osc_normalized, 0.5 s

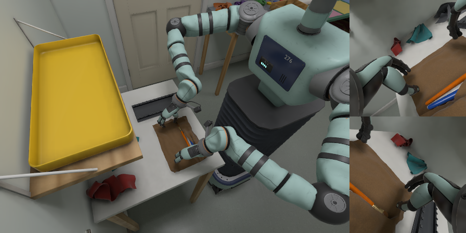R 501 -76 51, -2 0 -100, 100 1 -2, 40, tips 13 13 105, 18 66 105, 4 65 106. L 506 95 51, 0 -23 -97, -100 2 -1, 41, tips 13 -13 104, 18 -66 106, 3 -66 105. Base. Camera 676 337 709, -26 -53 -80, -91 40 3

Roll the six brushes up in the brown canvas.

[0.148, -0.126, -0.075, 0.000, -0.024, 0.001, 0.01, 0.000, 0.000, 0.000, 0.000, 0.000, 0.000, 0.000, 0.000, 0.000, 0.142, 0.022, -0.077, 0.226, 0.028, 0.022, -0.01, 0.000, 0.000, 0.000, 0.000, 0.000, 0.000, 0.000, 0.000, 0.000, 0.000, 0.000, 0.000]
